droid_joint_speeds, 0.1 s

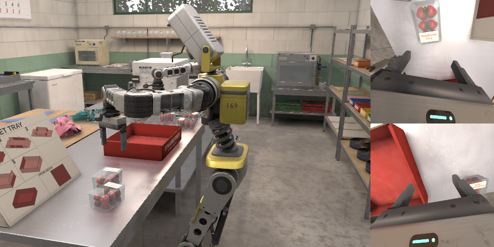R joints 115 70 -118 104 97 -83 32, 416 -361 146, 0 1 -100, 0 -100 -1, 96. L joints 101 69 -100 119 -86 88 -61, 376 284 149, 0 0 -100, 93 -36 0, 102. Torso joints 441. Base. Camera -241 1460 586, 25 -93 -26, -96 -26 0

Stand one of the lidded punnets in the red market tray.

[-0.01, 0.05, 0.02, -0.17, -0.03, -0.07, -0.17, 0.11, -0.11, 0.55, 0.00, -0.16, -0.18, -0.01, 0.37, 0.07, 0.000, 0.000, 0.000, 0.00]
